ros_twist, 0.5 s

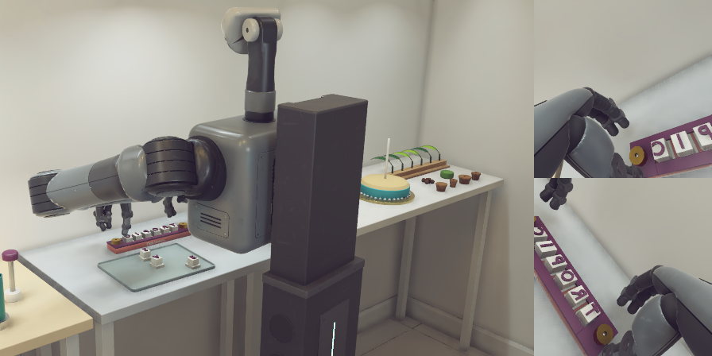R 544 -258 57, -1 0 -100, 98 20 -1, 53, tips 17 12 124, 27 81 124, 6 81 124, -13 41 66. L 573 -37 66, 1 0 -100, -99 -11 -1, 52, tips 16 -12 124, 27 -81 125, 6 -81 124, -13 -40 67. Base. Camera -837 1081 763, 60 -75 -29, -77 -63 4

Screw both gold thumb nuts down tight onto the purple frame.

right_twist: {linear: {x: -0.024, y: 0.011, z: -0.007}, angular: {x: 0.00, y: 0.00, z: 0.00}}
right_gripper: {position: 0.038}
right_thumb: {thumb_x: 0.000, thumb_y: 0.022, thumb_z: 0.000}
right_index: {index_x: 0.001, index_y: -0.010, index_z: 0.000}
right_middle: {middle_x: 0.000, middle_y: -0.020, middle_z: 0.000}
right_ring: {ring_x: 0.000, ring_y: 0.000, ring_z: 0.000}
left_twist: {linear: {x: -0.006, y: 0.000, z: -0.024}, angular: {x: 0.00, y: 0.00, z: 0.00}}
left_gripper: {position: 0.037}
left_thumb: {thumb_x: 0.002, thumb_y: -0.020, thumb_z: 0.000}
left_index: {index_x: -0.003, index_y: 0.020, index_z: 0.000}
left_middle: {middle_x: 0.000, middle_y: 0.020, middle_z: 0.000}
left_ring: {ring_x: 0.000, ring_y: 0.000, ring_z: 0.000}
cmd_vel: {linear: {x: 0.000, y: 0.000}, angular: {z: 0.000}}
